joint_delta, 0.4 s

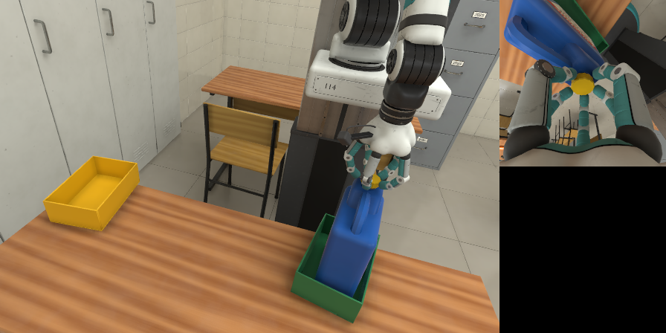R joints -14 12 145 6 28 -151, 333 81 274, -9 3 -100, -93 36 10, 38, tips 0 -29 144, 32 -4 146, 15 22 146, -13 22 146, -26 -6 143. Torso joints 835. Camera 939 -55 649, -81 -18 -56, -28 96 9

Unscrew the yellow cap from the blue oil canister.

R500503499497497935484t500500500i499501500m498497500r502491498l504499499
